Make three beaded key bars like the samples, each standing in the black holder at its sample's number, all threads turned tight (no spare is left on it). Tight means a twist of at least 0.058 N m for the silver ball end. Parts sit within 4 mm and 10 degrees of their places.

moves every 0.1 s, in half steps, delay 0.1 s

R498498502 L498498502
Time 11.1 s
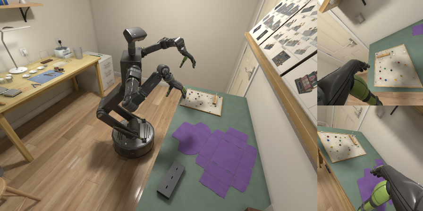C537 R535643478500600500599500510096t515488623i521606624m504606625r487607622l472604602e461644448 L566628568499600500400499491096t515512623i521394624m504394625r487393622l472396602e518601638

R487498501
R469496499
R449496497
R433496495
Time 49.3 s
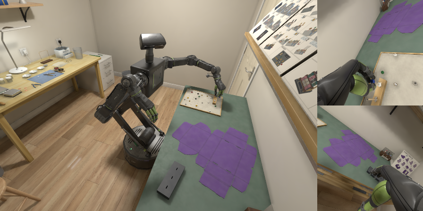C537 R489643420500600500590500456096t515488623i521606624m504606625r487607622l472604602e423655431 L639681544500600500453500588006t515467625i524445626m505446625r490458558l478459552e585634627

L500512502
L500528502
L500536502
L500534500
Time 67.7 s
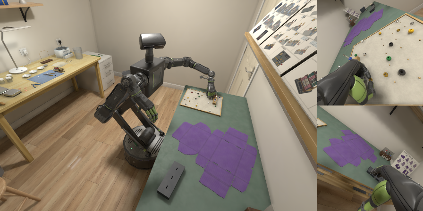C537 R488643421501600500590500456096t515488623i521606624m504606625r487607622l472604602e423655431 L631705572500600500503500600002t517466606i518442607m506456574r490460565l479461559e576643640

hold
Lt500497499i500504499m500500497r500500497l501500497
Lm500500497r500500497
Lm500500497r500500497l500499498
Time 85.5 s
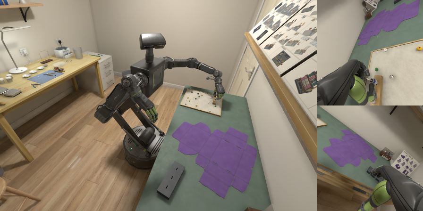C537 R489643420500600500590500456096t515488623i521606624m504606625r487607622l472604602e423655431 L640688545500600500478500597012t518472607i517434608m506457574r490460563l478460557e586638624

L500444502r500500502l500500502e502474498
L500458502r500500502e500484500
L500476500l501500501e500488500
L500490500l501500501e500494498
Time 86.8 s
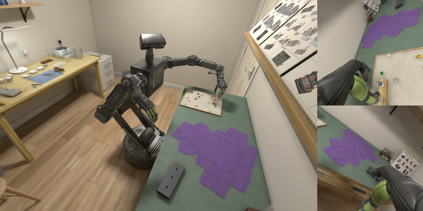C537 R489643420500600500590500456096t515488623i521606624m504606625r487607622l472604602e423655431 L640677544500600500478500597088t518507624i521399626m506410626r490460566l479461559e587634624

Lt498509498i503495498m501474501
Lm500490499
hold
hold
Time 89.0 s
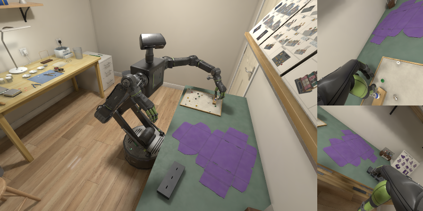C537 R489643420500600500590500456096t515488623i521606624m504606625r487607622l472604602e423655431 L638682534500600500441500581022t515472624i524435625m506434625r490460566l479461560e587633621

L496506491500484500500i500499500
L495508493500486500500e502490492
L497510493500488500500e501492496
L497512493500490500500
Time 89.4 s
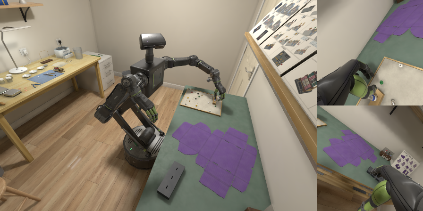C537 R489643420500600500590500456096t515488623i521606624m504606625r487607622l472604602e423655431 L638684532500600500433500574023t515472625i524434625m506434625r490460566l478461560e588631620

L497516493500494500500
L499518496
L500520498
L500520500
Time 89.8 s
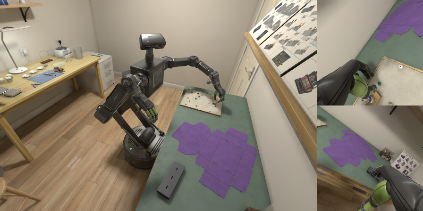C537 R489643420500600500590500456096t515488623i521606624m504606625r487607622l472604602e423655431 L638687531500600500432500573023t515472625i524434625m506434625r490460566l478461560e588633619

L498512502
hold
L500498502
hold
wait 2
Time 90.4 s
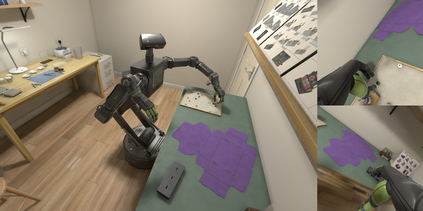C537 R489643420500600500590500456096t515488623i521606624m504606625r487607622l472604602e423655431 L638689531500600500432500573023t515472625i524434625m506434625r490460566l478461560e588634618

L502518500
L502536498
L502544500
L502540500
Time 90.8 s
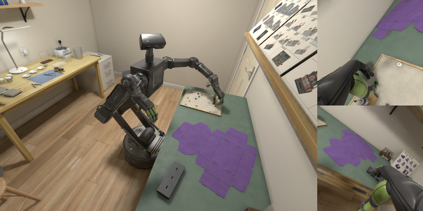C537 R489643420500600500590500456096t515488623i521606624m504606625r487607622l472604602e423655431 L638695531499600500432500573023t515472625i524434625m506434625r490460566l478461560e589637617

L500530502
L498520502
L500510502
hold
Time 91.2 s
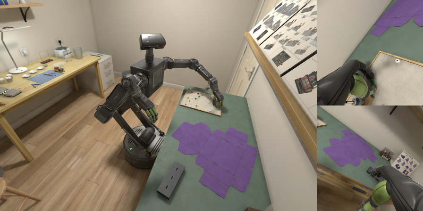C537 R488643420501600500590500456096t515488623i521606624m504606625r487607622l472604602e423655431 L638700531500600500432500573023t515472625i524434625m506434625r490460566l478461560e589639617

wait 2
Lt500494500i500505500m500504500
hold
Lt500494500i500505500m500505500
Lt500494499i500505500m500504500
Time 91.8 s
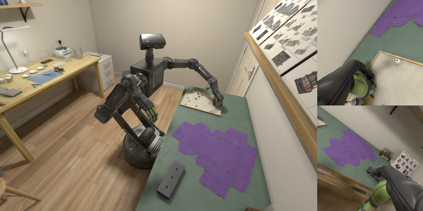C537 R488643420501600500590500456096t515488623i521606624m504606625r487607622l472604602e423655431 L638700531500600500432500573016t515469625i524439625m506437625r490460566l478461560e589639617

Lt500494499i500505500m500505500
Lt500494500i500506500m500505500
Lt500499500i499506500m501500500
Lt500496498i499502499m500501499
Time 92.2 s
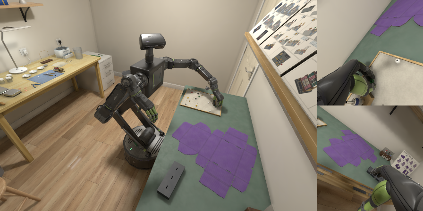C537 R488643420501600500590500456096t515488623i521606624m504606625r487607622l472604602e423655431 L638700531500600500432500573008t515466625i525444626m506442626r490460566l478461560e589639617

Lt501491497i499502498m500503498r500500497l501500497
hold
Li499503499m500504499r500500497
Li499504499r500500497l500500498
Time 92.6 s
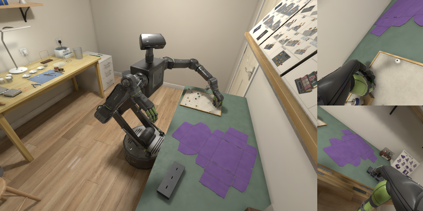C537 R488643420501600500590500456096t515488623i521606624m504606625r487607622l472604602e423655431 L638700531500600500432500573007t515465624i524444625m506441625r490460563l479461557e589639617

hold
Lm500505498r500500497l500500498
Ll501499498
hold
L500496502r500499498l500499498
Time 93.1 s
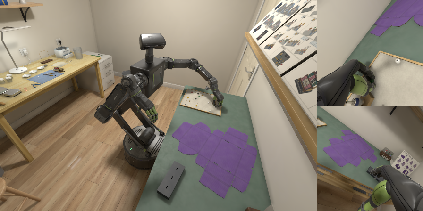C537 R488643420501600500590500456096t515488623i521606624m504606625r487607622l472604602e423655431 L638700531500600500432500573007t515465624i524444626m507441625r490460560l479460554e589639617

L500486502
L500468502
L500446502r499499499l500499499
L499430514e497468514
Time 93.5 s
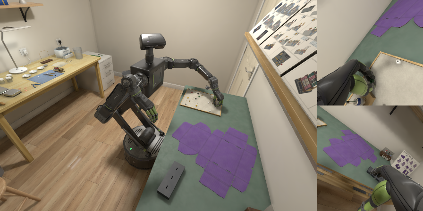C537 R489643420500600500590500456096t515488623i521606624m504606625r487607622l472604602e423655431 L638696531500600500432500573007t515465624i524444625m507442625r490459558l479459552e589637618

L501420531e492464529
L503424550e485470538
L503442560e479480547
L502462554
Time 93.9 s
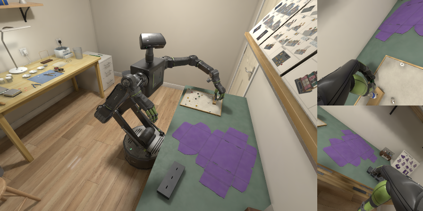C537 R488643420500600500590500456096t515488623i521606624m504606625r487607622l472604602e423655431 L639681538500600500432500573007t515465624i524444625m507442625r490458557l478458552e586630625

L500482535
L502494517
L501500506
hold
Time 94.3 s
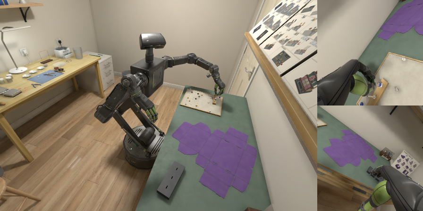C537 R489643420500600500590500456096t515488623i521606624m504606625r487607622l472604602e423655431 L639677544500600500432500573007t515465624i524444625m507442625r490458557l478458552e584630629

hold
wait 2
L500508500
L500516500
L498518502
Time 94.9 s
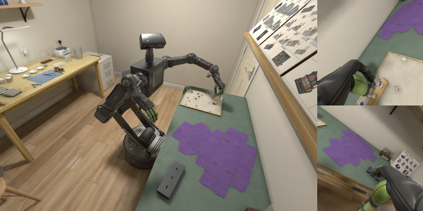C537 R489643420500600500590500456096t515488623i521606624m504606625r487607622l472604602e423655431 L639679544500600500432500573007t515465624i524444625m507442625r490458557l478458552e584631628

L498514502
L500508502
hold
hold
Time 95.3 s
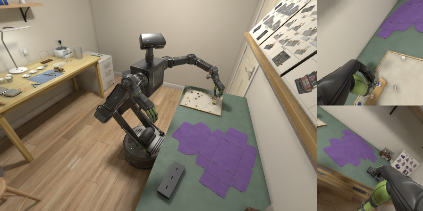C537 R489643420500600500590500456096t515488623i521606624m504606625r487607622l472604602e423655431 L639682544500600500432500573007t515465624i524444625m507442625r490458557l478458552e584631629

hold
L500512502
L500526502
L500528502
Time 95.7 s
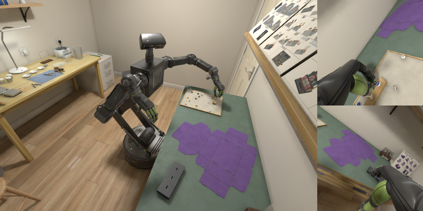C537 R488643420500600500590500456096t515488623i521606624m504606625r487607622l472604602e423655431 L639684544500600500432500573007t515465624i524444625m507442625r490458557l478458552e584633629

L500520500
L500510500
hold
hold
Li500502499r500499500
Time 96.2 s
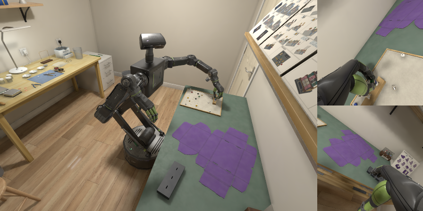C537 R488643420501600500590500456096t515488623i521606624m504606625r487607622l472604602e423655431 L639687544500600500432500573007t515465625i524444625m507442625r490458557l478458552e584634628

Lt500494498m499504498
Lt500498500i500501500m500501500r500499500
Lt500501500i500499500m500499500r500501500
Lt500503500i500497500m501497500r500501500
Lt500505500i500495500m500495500
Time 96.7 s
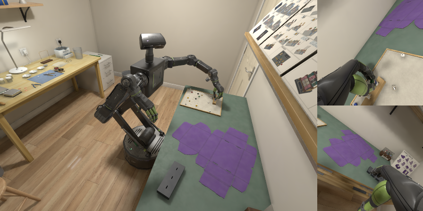C537 R488643420501600500590500456096t515488623i521606624m504606625r487607622l472604602e423655431 L639687544500600500432500573011t515467625i524443625m507440625r490459557l478458552e584634628

Lt500507500i499491500m500492500r500500503l500500502
Lt500504500m500495500r500500504l500500503
Lm500498500r500501503l500501504
L500494502t500499500i500499500r500500502l501502505
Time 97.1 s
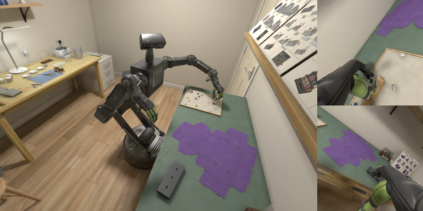C537 R489643420500600500590500456096t515488623i521606624m504606625r487607622l472604602e423655431 L639687544500600500432500573024t515473625i524434625m507434625r490459561l478459555e584634628

L500476502m500501500r500500502l501502503
L496458499500498500500r500500502l501501503
L488458481500488500500r500500502
L475474457500474500500r500500502e512480474
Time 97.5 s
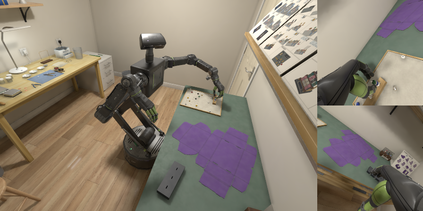C537 R489643421500600500590500456096t515488623i521606624m504606625r487607622l472604602e423655431 L637680541499600500427500569022t515472625i524434625m507434625r490459564l479461559e585632628

L463500435500462500500r500500502e521484451
L454518420500454498500
L450528411498450498500r500501501
L454528414498450500500
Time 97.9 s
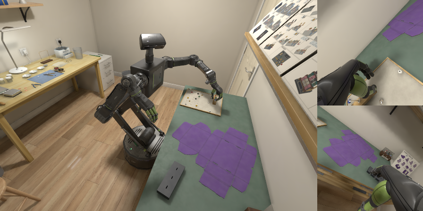C537 R488643420500600500590500456096t515488623i521606624m504606625r487607622l472604602e423655431 L629684527500600500411500545022t515472625i524434625m507435625r490460565l479461559e590630614

L459526427498456500500r500500501
L464522441500464500500e512508417
L474514459500474500500e505502433
L485508476498484500500e502502462
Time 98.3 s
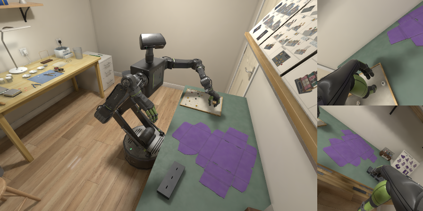C537 R489643420500600500590500456096t515488623i521606624m504606625r487607622l472604602e423655431 L621689513500600500402500520022t515472625i524434625m507435625r490460566l479461559e593632596

L492504490
L496498499500498500500
hold
hold
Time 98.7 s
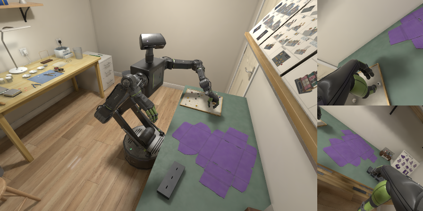C537 R489643420500600500590500456096t515488623i521606624m504606625r487607622l472604602e423655431 L620689512501600500401501516022t515472625i524434625m507435625r490460566l479461559e593632593

hold
L498518502
L498538502
L498544502
L500538502
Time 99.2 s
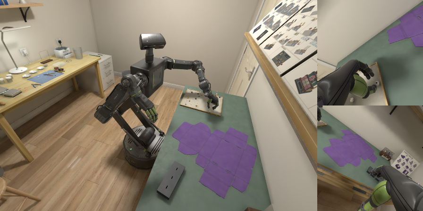C537 R488643420501600500590500456096t515488623i521606624m504606625r487607622l472604602e423655431 L620695511500600500401500517022t515472625i524434625m507435625r490460566l479461559e593636593

L498530502
L497522503
L499510504
hold
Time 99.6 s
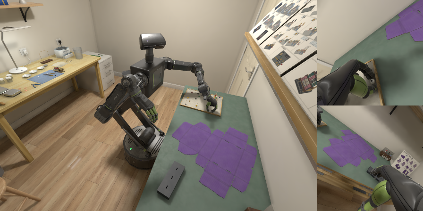C537 R488643420500600500590500456096t515488623i521606624m504606625r487607622l472604602e423655431 L620700511501600500401501517022t515472625i524434625m507435625r490460566l479461559e593639593

hold
hold
Lt500494500i500505500m500505500
hold
Lt500493499i500505500m500505500
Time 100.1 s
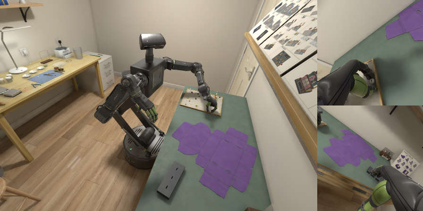C537 R488643420501600500590500456096t515488623i521606624m504606625r487607622l472604602e423655431 L620700511500600500401500517014t515468625i524439625m507439625r490460566l479461559e593639593

Lt500493499i500505500m500505500
L502502502t500494500i500505500m500505500
Lt500500499i500506500m500501500
Lt500496498i499502499m500502499r500500499
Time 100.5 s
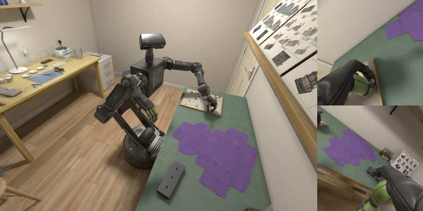C537 R488643420501600500590500456096t515488623i521606624m504606625r487607622l472604602e423655431 L620700511501600500401501517009t515466625i524442626m507442626r490460566l479461559e593639593

Lt501491497i499502498m499503498r500500497l500500498
hold
Li500503499r500500497l501500497
Lt501493498m500503499r500500497
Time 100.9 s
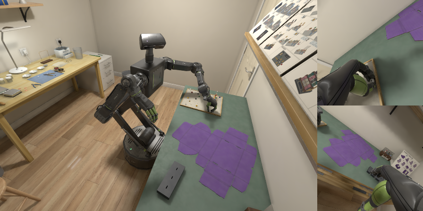C537 R488643420501600500590500456096t515488623i521606624m504606625r487607622l472604602e423655431 L620701511501600500401501517008t515465624i524442625m506442625r490460563l479461557e593639593

Li499504499r500500497l501500498
Lr500500497l500500498
hold
L500496502r500499498l500499498
L499488504
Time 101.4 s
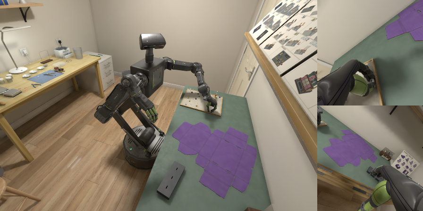C537 R488643420500600500590500456096t515488623i521606624m504606625r487607622l472604602e423655431 L620700511501600500401500517008t515465624i524442625m506442625r490459559l479460554e593639593

L500470502e501482504
L500452502t500493498r499499499l500499499e502470502
L502438509e502464509
L506428518
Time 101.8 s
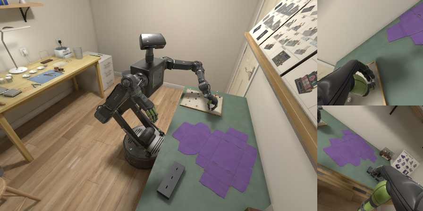C537 R489643420500600500590500456096t515488623i521606624m504606625r487607622l472604602e423655431 L620690512501600500401501517008t515465624i524442625m506442625r490459558l478459553e593633594

L517434536
L529452562500500502500
L539470582
L541480591e486492581
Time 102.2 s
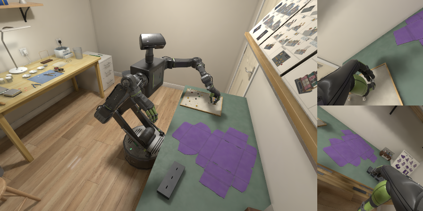C537 R489643420500600500590500456096t515488623i521606624m504606625r487607622l472604602e423655431 L626681523500600500401500517008t515465624i524442625m506442625r490459558l478459552e592629605

L543482593e480488580
L545484594
L543486593
L545478592
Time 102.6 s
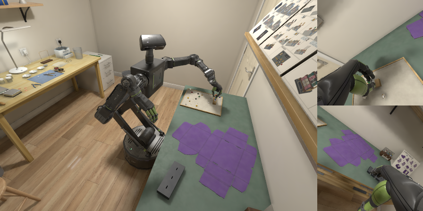C537 R488643420501600500590500456096t515488623i521606624m504606625r487607622l472604602e423655430 L635678543500600500401500517008t515465624i524442625m506442625r490459558l478459552e587628622

L545484594
L545486594e471494557
L539490582
L531496564
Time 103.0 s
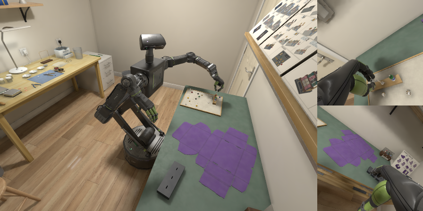C537 R489643421501600500590500456096t515488623i521606624m504606625r487607622l472604602e423655431 L645675562500600499401500517008t515465624i524442625m506442625r490459558l478459552e581628634

L519508543
L510514521
L503514507
hold
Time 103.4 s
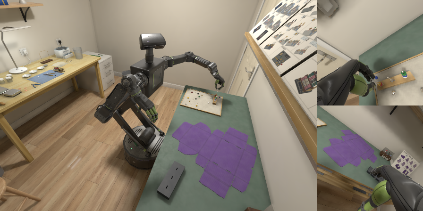C537 R489643421500600500590500456096t515488623i521606624m504606625r487607622l472604602e423655431 L648678568500600500401500517008t515465624i524442625m506442625r490459558l478459552e579629636

hold
hold
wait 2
L502508500
L504516499
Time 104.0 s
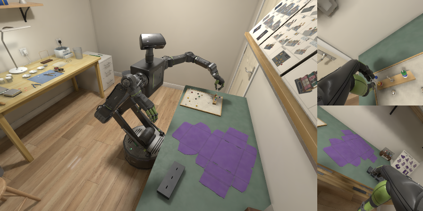C537 R488643421501600500590500456096t515488623i521606624m504606625r487607622l472604602e423655431 L648679568500600500401500517008t515465624i524442625m506442625r490459558l478459552e580629636

L504518499
L502514500
hold
hold
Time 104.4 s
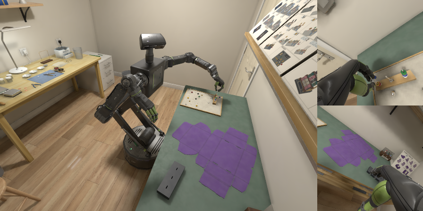C537 R489643421500600500590500456096t515488623i521606624m504606625r487607622l472604602e423655431 L648682568500600500401500517008t515465624i524442625m506442625r490459558l478459552e580631636

hold
L500512500
L500526500
L500534502
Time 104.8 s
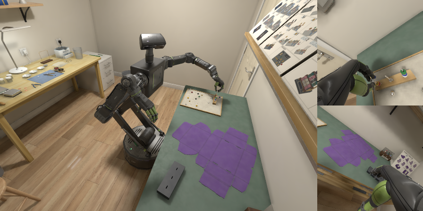C537 R488643421500600500590500456096t515488623i521606624m504606625r487607622l472604602e423655431 L648684568500600499401500517008t515465624i524442625m506442625r490459558l478459552e580632636

L500532502
L500524502
L500516500
L500508500
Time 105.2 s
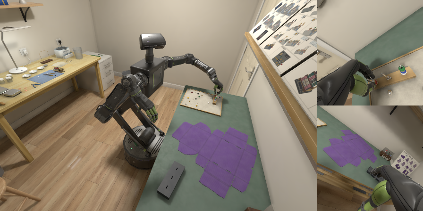C537 R488643421501600500590500456096t515488623i521606624m504606625r487607622l472604602e423655431 L649690568500600499401500517008t515465624i524442625m506442625r490459558l478459552e580633636

hold
hold
Lt500495499i499503499
Lt500498500i500501500m500501500
Lt500501500i500499500m500499500
